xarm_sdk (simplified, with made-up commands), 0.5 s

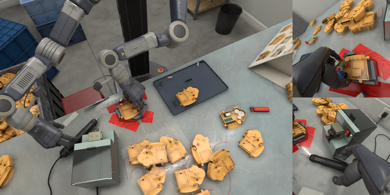R 562 -435 82, -23 20 -95, 85 51 -10, 60, tips 15 10 124, 23 84 125, 6 85 125, -10 40 66, -21 39 60. L 492 -147 42, 0 0 -100, -79 -61 0, 39, tips 15 -10 124, 15 -83 125, 6 -45 63, -10 -43 56, -22 -42 51. Base. Camera 883 -178 738, -50 11 -86, 28 96 -4
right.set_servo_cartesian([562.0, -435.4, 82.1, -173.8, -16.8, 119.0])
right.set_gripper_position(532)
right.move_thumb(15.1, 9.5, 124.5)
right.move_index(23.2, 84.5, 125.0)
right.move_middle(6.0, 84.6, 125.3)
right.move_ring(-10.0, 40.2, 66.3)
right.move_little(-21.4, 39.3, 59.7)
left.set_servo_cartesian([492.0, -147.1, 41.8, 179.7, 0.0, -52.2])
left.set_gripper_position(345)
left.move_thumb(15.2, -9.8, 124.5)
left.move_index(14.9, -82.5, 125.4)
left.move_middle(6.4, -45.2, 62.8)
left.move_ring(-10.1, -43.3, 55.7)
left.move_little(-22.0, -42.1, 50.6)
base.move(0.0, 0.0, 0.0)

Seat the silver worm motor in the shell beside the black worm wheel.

right.set_servo_cartesian([562.0, -435.2, 82.1, -173.8, -16.8, 119.0])
right.set_gripper_position(536)
right.move_thumb(15.3, 9.7, 124.5)
right.move_index(23.7, 85.3, 124.6)
right.move_middle(6.0, 84.8, 125.3)
right.move_ring(-10.0, 40.3, 66.3)
right.move_little(-21.0, 39.6, 59.5)
left.set_servo_cartesian([492.6, -143.9, 39.3, 179.2, -2.7, -52.9])
left.set_gripper_position(213)
left.move_thumb(16.0, -27.2, 122.6)
left.move_index(17.0, -65.0, 123.6)
left.move_middle(6.4, -44.5, 62.6)
left.move_ring(-10.2, -43.5, 55.6)
left.move_little(-21.7, -42.1, 50.5)
base.move(-0.1, 0.0, 0.0)
